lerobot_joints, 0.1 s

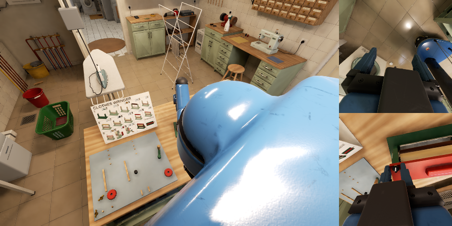R joints 54 41 58 0 -99 -5, 425 -688 1045, 0 0 -100, -75 -66 0, 27. L joints 62 26 71 0 -97 -62, 321 670 977, 0 0 -100, 0 -100 0, 94. Torso joints 841. Base. Head -55 47. Camera 76 -65 1767, 39 -56 -73, -82 -57 0
{"right_j1.pos": 54.0, "right_j2.pos": 41.0, "right_j3.pos": 57.8, "right_j4.pos": 0.2, "right_j5.pos": -98.9, "right_j6.pos": -5.0, "right_grip.pos": 29, "left_j1.pos": 62.0, "left_j2.pos": 26.4, "left_j3.pos": 70.9, "left_j4.pos": 0.0, "left_j5.pos": -97.3, "left_j6.pos": -62.0, "left_grip.pos": 100, "t1.pos": 841.4, "forward.pos": 0.0, "left.pos": 0.0, "turn_left.pos": 0.0, "pan.pos": -54.9, "tilt.pos": 47.1}

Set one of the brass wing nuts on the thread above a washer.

{"right_j1.pos": 54.0, "right_j2.pos": 41.2, "right_j3.pos": 57.4, "right_j4.pos": 0.2, "right_j5.pos": -98.6, "right_j6.pos": -5.1, "right_grip.pos": 29, "left_j1.pos": 62.0, "left_j2.pos": 26.4, "left_j3.pos": 70.8, "left_j4.pos": 0.0, "left_j5.pos": -97.3, "left_j6.pos": -62.0, "left_grip.pos": 100, "t1.pos": 841.4, "forward.pos": -0.1, "left.pos": -0.1, "turn_left.pos": 0.0, "pan.pos": -54.9, "tilt.pos": 47.1}
